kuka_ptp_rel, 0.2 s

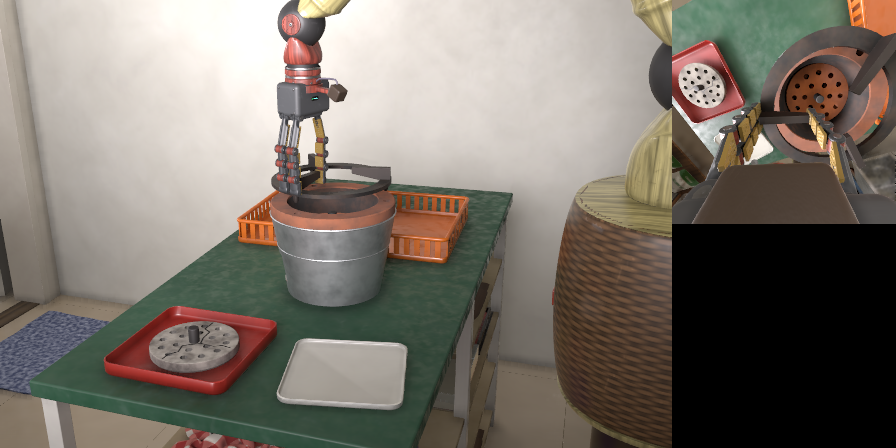R joints -6 25 25 83 0 46 14, 659 67 246, 0 0 -100, -14 -99 0, 73. Torso joints 293. Base. Camera -41 1164 611, 47 -82 -33, -87 -50 -2

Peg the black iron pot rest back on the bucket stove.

PTP_REL {A1 -0.16, A2 0.34, A3 0.03, A4 -0.22, A5 -0.62, A6 0.00, A7 0.56}
GRIP(63.8)
